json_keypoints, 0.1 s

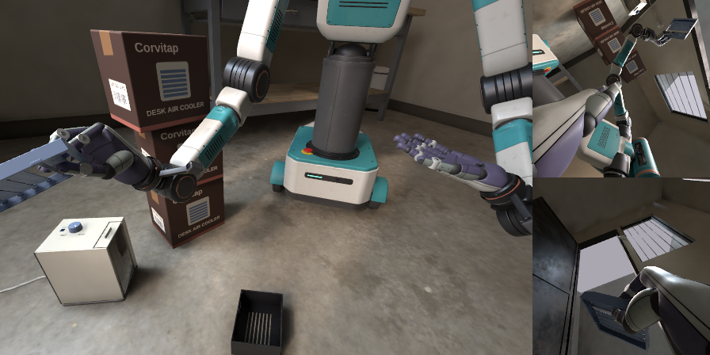R 695 -361 423, 98 8 16, -9 -56 82, 1, tips 15 38 121, 20 53 120, 4 56 123, -12 50 120, -27 52 107. L 420 187 456, 4 -35 93, 33 89 32, 27, tips 56 -104 74, 27 -141 92, 5 -150 97, -17 -142 92, -40 -121 80. Camera 919 -44 575, -85 -19 -49, -24 97 5
{"right": {"points": [576.7, -370.5, 403.7, 695.7, -355.4, 414.9, 693.7, -367.1, 432.0], "thumb": [14.7, 38.5, 121.2], "index": [19.6, 52.8, 120.4], "middle": [3.8, 55.8, 122.6], "ring": [-12.2, 50.4, 119.6], "little": [-27.5, 52.2, 106.7]}, "left": {"points": [414.5, 229.0, 344.0, 427.6, 207.3, 463.6, 412.0, 166.0, 448.8], "thumb": [55.7, -103.6, 74.4], "index": [26.9, -140.6, 91.6], "middle": [4.9, -149.7, 97.2], "ring": [-17.2, -141.7, 92.3], "little": [-40.0, -121.0, 80.2]}}

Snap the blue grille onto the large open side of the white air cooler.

{"right": {"points": [571.3, -391.5, 395.7, 691.5, -392.9, 403.3, 688.7, -404.7, 419.2], "thumb": [16.9, 57.8, 113.0], "index": [19.7, 42.2, 116.6], "middle": [4.2, 48.8, 119.7], "ring": [-12.2, 51.1, 119.6], "little": [-27.5, 52.1, 106.8]}, "left": {"points": [414.5, 229.0, 344.1, 427.6, 207.4, 463.7, 412.0, 166.0, 448.8], "thumb": [55.3, -103.7, 74.4], "index": [26.8, -140.6, 91.7], "middle": [4.7, -149.0, 97.8], "ring": [-17.1, -141.6, 92.4], "little": [-40.0, -120.5, 79.9]}}
